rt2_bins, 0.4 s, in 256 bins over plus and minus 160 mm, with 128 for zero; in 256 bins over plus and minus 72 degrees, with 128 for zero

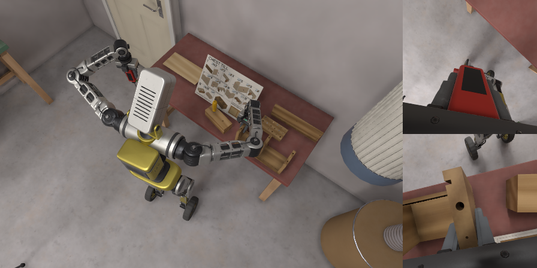R 431 -355 114, -30 7 -95, 23 97 0, 18. L 337 309 392, -1 -1 -100, 24 -97 0, 42. Base. Camera -328 -471 1580, 38 20 -90, 44 -90 -2

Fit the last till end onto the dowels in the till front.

0 128 128 124 128 128 128 255 128 128 128 128 128 128 181 128 128 128
